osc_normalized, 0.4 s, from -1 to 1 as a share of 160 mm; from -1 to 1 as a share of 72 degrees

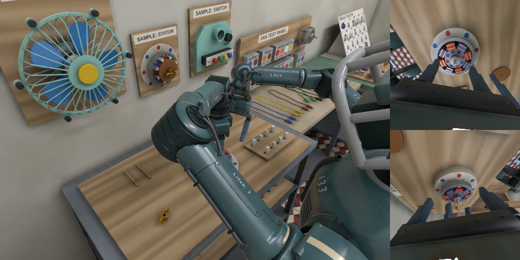R 486 -74 122, -16 48 -86, -95 -32 0, 110. L 463 -1 121, 0 0 -100, 87 -50 0, 70. Base. Camera 39 463 642, 60 -54 -59, -67 -74 -1

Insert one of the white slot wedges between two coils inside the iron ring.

[-0.001, -0.021, 0.002, -0.009, -0.003, 0.010, -0.27, -0.004, 0.021, 0.003, 0.000, 0.000, 0.000, -0.28, 0.000, 0.000, 0.000]
